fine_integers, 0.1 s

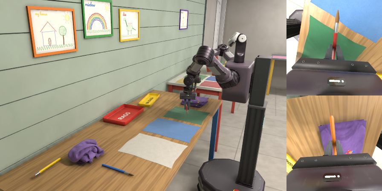R 438 -194 887, 0 0 -100, -100 -2 0, 12. L 337 240 872, 0 0 -100, 91 41 0, 12. Base. Camera -212 1789 1486, 49 -82 -31, -86 -51 0
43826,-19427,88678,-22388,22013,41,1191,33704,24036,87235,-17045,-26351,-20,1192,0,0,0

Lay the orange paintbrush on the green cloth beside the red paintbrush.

43843,-19419,88647,-22399,22025,32,875,32512,20808,86573,-18728,-25174,-12,855,0,2,-3
